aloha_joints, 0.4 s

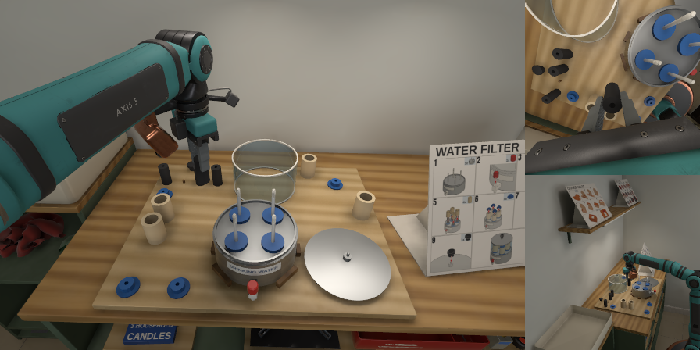R joints 30 2 86 0 91 -145, 594 -309 219, 0 0 -100, -91 -42 -1, 29. Camera 65 -326 573, 77 -19 -61, -23 -97 1
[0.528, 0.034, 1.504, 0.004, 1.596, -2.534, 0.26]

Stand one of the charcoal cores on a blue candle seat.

[0.684, -0.068, 1.552, -0.001, 1.656, -2.688, 0.17]
